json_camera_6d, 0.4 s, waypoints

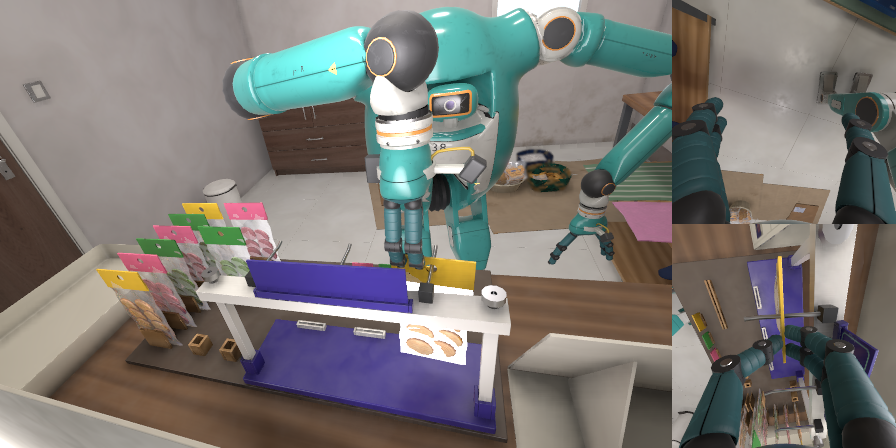R 96 39 437, 14 88 45, -35 47 -81, 0, tips 0 -9 144, 12 7 146, -12 7 146. L 706 95 980, 17 84 52, -98 14 11, 126, tips 0 75 145, 12 -74 147, -12 -74 147. Base. Camera 1298, -18 -84 -52
{"right": {"position": [0.096, 0.039, 0.437], "rotation": [0.925, 0.042, -0.378, -0.352, 0.472, -0.808], "gripper": 0.000, "thumb": [0.000, -0.009, 0.144], "index": [0.012, 0.007, 0.146], "middle": [-0.012, 0.007, 0.146]}, "left": {"position": [0.706, 0.095, 0.980], "rotation": [-0.019, 0.528, -0.849, -0.985, 0.137, 0.107], "gripper": 0.126, "thumb": [0.000, 0.075, 0.145], "index": [0.012, -0.074, 0.147], "middle": [-0.012, -0.074, 0.147]}, "base": [0.000, 0.000, 0.000]}

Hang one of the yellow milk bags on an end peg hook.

{"right": {"position": [0.096, 0.039, 0.437], "rotation": [0.925, 0.042, -0.379, -0.353, 0.472, -0.808], "gripper": 0.006, "thumb": [0.000, -0.013, 0.145], "index": [0.012, 0.011, 0.146], "middle": [-0.012, 0.011, 0.146]}, "left": {"position": [0.706, 0.095, 0.980], "rotation": [-0.019, 0.528, -0.849, -0.985, 0.137, 0.107], "gripper": 0.126, "thumb": [0.000, 0.075, 0.145], "index": [0.012, -0.074, 0.147], "middle": [-0.012, -0.074, 0.147]}, "base": [0.000, 0.000, 0.000]}
